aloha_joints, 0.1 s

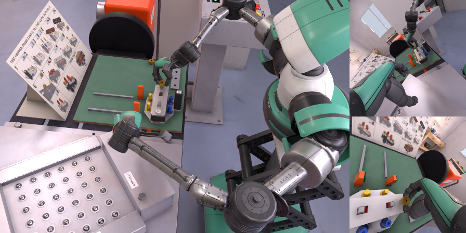R joints 108 62 -104 124 53 -90 104, 489 -245 89, 0 0 -100, 77 -63 0, 16, tips 10 29 124, 24 61 125, 6 58 125, -9 41 57, -22 41 52. L joints 99 47 -84 81 130 -67 -61, 560 117 178, 1 -21 -98, -4 98 -21, 67, tips 15 -6 125, 24 -88 126, 6 -88 125, -10 -40 66, -21 -39 59. Torso joints 204. Base. Camera 480 752 951, -4 -68 -73, -100 -2 7
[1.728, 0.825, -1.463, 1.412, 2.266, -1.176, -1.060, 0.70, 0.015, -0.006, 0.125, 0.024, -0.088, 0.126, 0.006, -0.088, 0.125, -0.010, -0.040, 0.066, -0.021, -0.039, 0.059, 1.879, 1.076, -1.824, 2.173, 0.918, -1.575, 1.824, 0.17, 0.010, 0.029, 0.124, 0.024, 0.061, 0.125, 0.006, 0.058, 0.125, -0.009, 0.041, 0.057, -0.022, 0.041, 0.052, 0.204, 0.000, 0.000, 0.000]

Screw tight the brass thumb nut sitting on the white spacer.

[1.728, 0.824, -1.463, 1.409, 2.266, -1.177, -1.061, 0.70, 0.015, -0.006, 0.125, 0.024, -0.088, 0.126, 0.006, -0.088, 0.125, -0.010, -0.040, 0.065, -0.021, -0.039, 0.059, 1.879, 1.090, -1.823, 2.178, 0.910, -1.547, 1.780, 0.17, 0.010, 0.028, 0.124, 0.024, 0.062, 0.125, 0.006, 0.059, 0.125, -0.009, 0.040, 0.058, -0.021, 0.041, 0.053, 0.204, 0.000, 0.000, 0.000]
